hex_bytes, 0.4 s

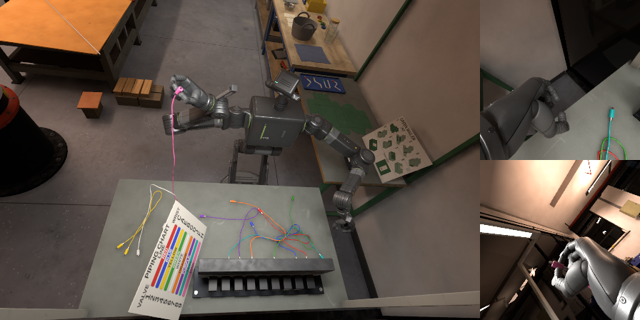R -123 440 525, -35 -39 -85, -70 -50 52, 2, tips 19 34 106, 20 57 108, 7 45 62, -10 43 56, -22 41 51. L 705 1092 354, -18 94 -30, -97 -12 21, 14, tips 17 -27 106, 17 -68 108, 6 -43 74, -10 -40 66, -22 -39 60. Base. Camera 2057, 12 81 57, 99 -15 0

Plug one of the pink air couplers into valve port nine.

7CC8198327507FB9BDFFF800800800800800800800800800800800800800800800800800800800800800DA9800800800800800800800800800800800800800800800800800800
